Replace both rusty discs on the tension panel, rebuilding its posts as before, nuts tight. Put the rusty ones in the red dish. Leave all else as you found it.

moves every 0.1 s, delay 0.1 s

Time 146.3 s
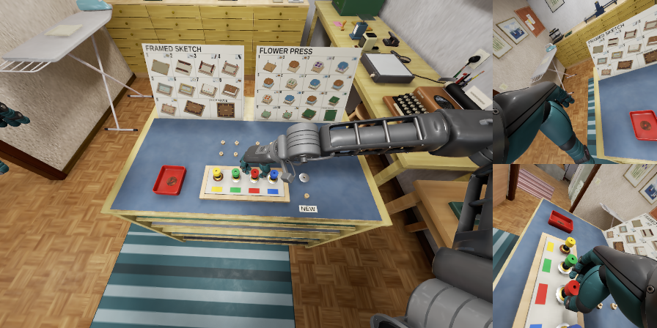C558 R512626316500600500410500544032t515523624i524570625m507570625r490540566e620556291 L401559294501600500540499409096t515512623i521394624m504394625r487393622e382561202 E476558

Rt500505500i500496500m500495500
Rt499506500i500494500m500495500
Rt499502500i500494500m500495500
Ri500494500m500494500
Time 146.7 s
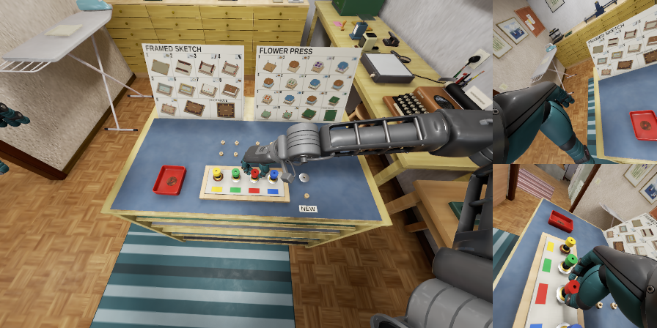C558 R512626316500600500410500544023t515527625i524565626m507565626r490540566e620556291 L401559294501600500540499409096t515512623i521394624m504394625r487393622e382561202 E476558

Rt500506498i500498499m500498499
Rt501515496i499495498m499495497r500500498
R501500500t502523493i498492497m499492496r500500497
Rt502524492i498490496m499490495r500500497
R500499500500504500500i498489496r500500497
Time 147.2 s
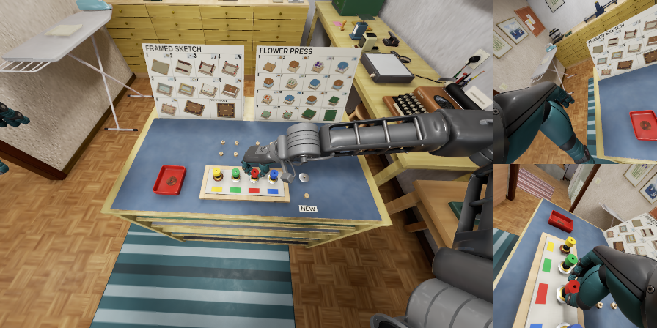C558 R512626316500600500410500544020t515528625i524563626m506563625r490540564e620556291 L401559294501600500540499409096t515512623i521394624m504394625r487393622e382561202 E476558

R500500500500514500500m500490496r500500497
R500500500500526500500r500500497
R499499500500537500500r500500497e487510511
R499499501500545500500
